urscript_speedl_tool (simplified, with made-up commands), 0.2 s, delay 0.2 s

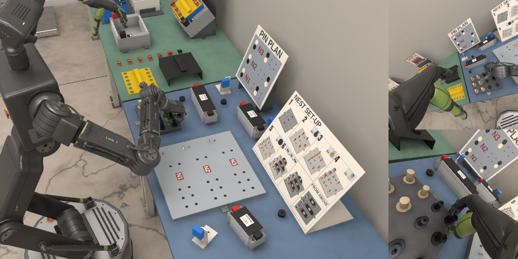R -89 1150 1269, 0 100 -1, 85 0 53, 28, tips 15 25 124, 24 68 125, 6 68 125, -10 40 67, -21 39 60. L -308 740 1318, 0 100 0, -85 0 -53, 96, tips 15 12 123, 21 -106 124, 4 -106 125, -13 -107 122, -28 -104 102. Base. Camera 1174, 0 69 73, 100 0 0

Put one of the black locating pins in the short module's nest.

right: speedl(in_tool([0.002, 0.000, -0.002, 0.00, 0.00, 0.00]), a=5)
right: rq_move(211)
right: set_thumb([0.000, 0.005, 0.000])
right: set_index([0.000, -0.005, 0.000])
right: set_middle([0.000, -0.005, 0.000])
right: set_ring([0.000, 0.000, 0.000])
right: set_little([0.000, 0.000, 0.000])
left: speedl(in_tool([0.000, 0.000, 0.000, 0.00, 0.00, 0.00]), a=5)
left: rq_move(0)
left: set_thumb([0.000, 0.000, 0.000])
left: set_index([0.000, 0.000, 0.000])
left: set_middle([0.000, 0.000, 0.000])
left: set_ring([0.000, 0.000, 0.000])
left: set_little([0.000, 0.000, 0.000])
set_base([0.000, 0.000, 0.00])
